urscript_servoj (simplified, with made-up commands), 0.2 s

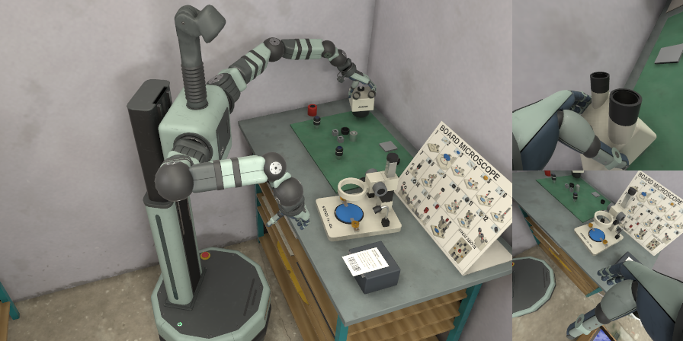R joints 162 57 27 106 64 -49 -75, 379 -304 254, -48 5 -88, 71 60 -36, 81, tips 13 -10 103, 18 89 104, 3 90 105, -11 90 102. L joints 115 67 47 54 35 -17 -80, 562 607 127, 9 1 -100, -98 -16 -9, 81, tips 12 11 102, 17 -90 102, 3 -88 106, -11 -88 102. Torso joints 704. Base. Camera 527 -1217 1209, -18 75 -64, 98 20 -4
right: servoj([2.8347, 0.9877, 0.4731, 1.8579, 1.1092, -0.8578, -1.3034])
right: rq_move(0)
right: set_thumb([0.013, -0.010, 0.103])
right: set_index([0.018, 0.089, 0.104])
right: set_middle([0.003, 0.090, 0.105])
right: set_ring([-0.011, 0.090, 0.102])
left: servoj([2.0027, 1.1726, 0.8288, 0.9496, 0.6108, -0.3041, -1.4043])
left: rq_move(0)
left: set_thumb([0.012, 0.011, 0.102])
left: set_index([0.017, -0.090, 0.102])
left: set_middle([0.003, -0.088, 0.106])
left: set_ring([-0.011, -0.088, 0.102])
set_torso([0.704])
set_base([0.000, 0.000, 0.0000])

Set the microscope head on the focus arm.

right: servoj([2.8381, 0.9915, 0.4703, 1.8599, 1.1114, -0.8563, -1.3062])
right: set_middle([0.003, 0.089, 0.105])
left: servoj([2.0176, 1.1767, 0.8282, 0.9591, 0.6213, -0.2970, -1.4089])
left: rq_move(23)
left: set_thumb([0.008, -0.011, 0.105])
left: set_index([0.017, -0.079, 0.105])
left: set_middle([0.004, -0.073, 0.106])
left: set_ring([-0.010, -0.081, 0.104])
set_base([0.000, 0.000, 0.0001])
